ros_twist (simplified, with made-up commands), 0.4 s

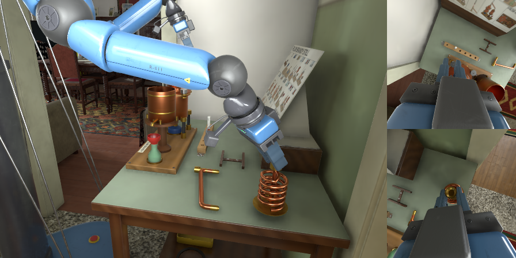R 683 -317 923, 56 15 -81, 25 -97 0, 26. L 527 213 1100, 42 0 -91, 0 -100 0, 17. Base. Camera 473 -802 1176, 6 93 -35, 100 -6 2

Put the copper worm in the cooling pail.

right_twist: {linear: {x: -0.022, y: 0.022, z: 0.222}, angular: {x: 0.00, y: 0.00, z: 0.00}}
right_gripper: {position: 0.000}
left_twist: {linear: {x: 0.000, y: 0.000, z: 0.000}, angular: {x: 0.00, y: 0.00, z: 0.00}}
left_gripper: {position: 0.017}
cmd_vel: {linear: {x: 0.000, y: 0.000}, angular: {z: 0.000}}
